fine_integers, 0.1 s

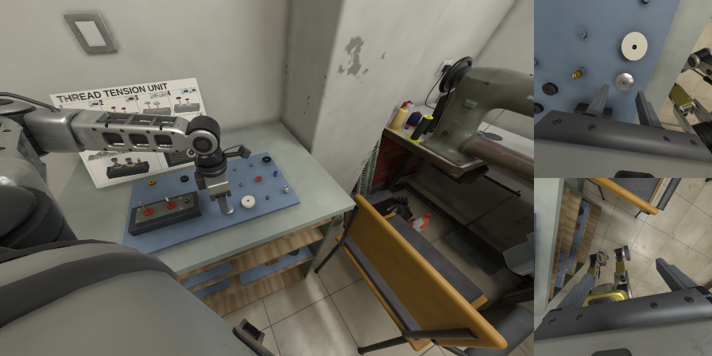R 282 -192 295, 0 0 -100, 0 -100 0, 110. L 316 302 64, -1 0 -100, -62 -78 0, 47. Base. Head 30 45. Camera 111 40 462, 61 35 -71, 50 -87 0
28240,-19186,29532,31411,3,-3,11000,31589,30231,6446,29631,-10348,-74,4680,0,0,0,5213,7828

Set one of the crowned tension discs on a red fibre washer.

28221,-19176,29536,31413,3,-8,11000,32045,29484,5629,29613,-10348,-7,4680,0,6,3,5210,7828
